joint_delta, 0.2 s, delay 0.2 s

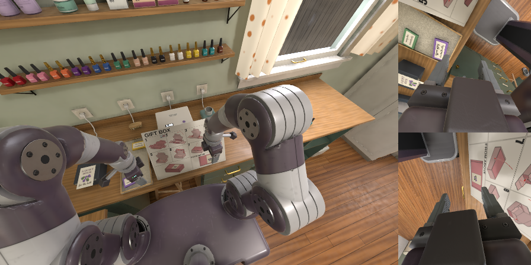R joints -4 -18 50 117 0 31 -91, 290 -170 203, -1 0 -100, 100 8 -1, 70. L joints -6 -8 35 128 0 24 -65, 286 168 201, 1 -1 -100, -94 -34 0, 65. Torso joints 812. Base. Camera 10 -19 817, 55 -18 -81, -31 -95 0

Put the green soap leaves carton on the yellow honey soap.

R501500500500501500498500 L499500500500499500502500 B500511500
